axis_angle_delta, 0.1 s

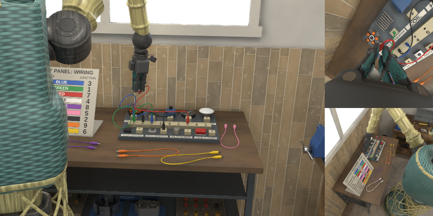R 634 -495 179, 19 5 -98, -96 -21 -19, 11. Base. Camera -1227 -275 775, 92 -16 -35, -17 -99 2

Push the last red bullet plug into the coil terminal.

position: -1.1 -3.3 -0.1; rotation: -0.63 -0.20 0.75 14.0; gripper: 0.0
base: 0.0 0.0 0.0
